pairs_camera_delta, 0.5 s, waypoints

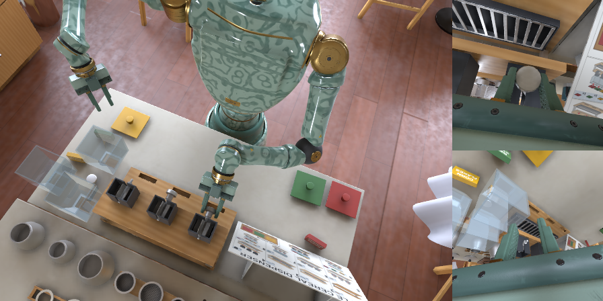R -399 -151 1026, 17 71 69, 83 -48 29, 32. L -51 196 1011, -29 89 35, 93 35 -11, 36. Base. Camera 1153, 7 -42 -90

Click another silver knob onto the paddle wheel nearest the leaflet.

R: position x=+0 y=+0 z=-1 rotation rx=+0.2 ry=+0.1 rz=+0.0 | L: position x=-2 y=+8 z=-2 rotation rx=+0.0 ry=+0.0 rz=-0.1 grip=-10 | base forward=+0 left=+0 turn_left=+0.0
